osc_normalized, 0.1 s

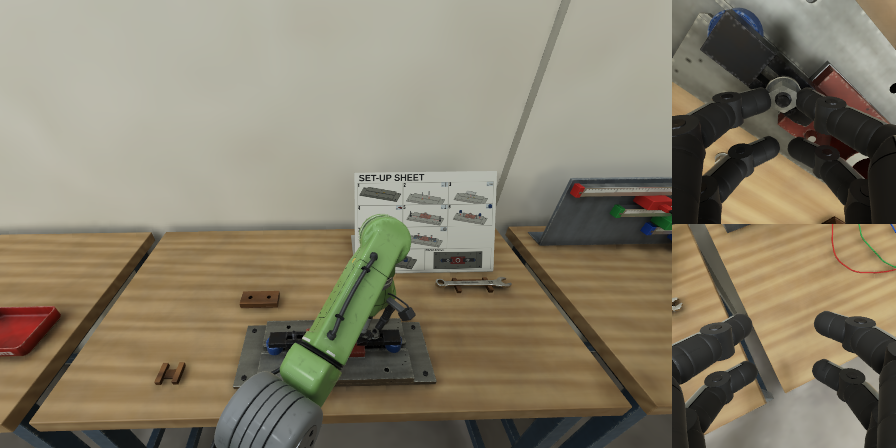R 401 -669 348, 64 -30 -71, -42 -91 0, 39, tips 18 -28 147, 18 28 147, -18 28 146, -18 -28 146. L 532 -83 89, 5 4 -100, -65 76 0, 14, tips 19 14 147, 18 -16 146, -18 -10 146, -18 11 146. Base. Camera 120 -5 656, 81 -2 -58, -2 -100 0

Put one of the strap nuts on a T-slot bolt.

[0.000, 0.000, 0.000, 0.000, 0.000, 0.000, 0.37, 0.000, 0.000, 0.000, 0.000, 0.000, 0.000, 0.000, 0.000, 0.000, 0.000, 0.000, 0.000, 0.008, -0.026, -0.001, 0.006, 0.001, -0.331, 1.00, 0.000, 0.000, 0.000, 0.000, 0.000, 0.000, 0.000, 0.000, 0.000, 0.000, -0.006, -0.002, 0.000, 0.000, 0.000]
